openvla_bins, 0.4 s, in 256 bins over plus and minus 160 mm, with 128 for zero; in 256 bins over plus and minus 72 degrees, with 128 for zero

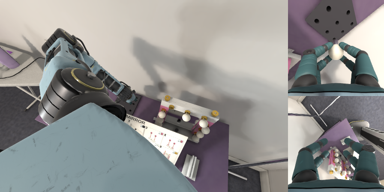R 485 253 334, 0 56 83, -84 45 -30, 39, tips 18 -27 131, 19 28 131, -19 27 131, -19 -27 131. L -90 4 842, 5 8 100, -53 -85 9, 13, tips 19 14 130, 19 -15 130, -19 -15 130, -19 16 130. Base. Head 52 56. Camera 1602, 0 -56 -83

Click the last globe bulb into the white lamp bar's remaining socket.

128 128 128 128 128 128 88 128 128 128 128 128 128 128 128 128 128 128 128 155 132 80 124 122 170 0 128 128 128 128 128 128 128 128 128 128 128 128 128 128 128 128 128
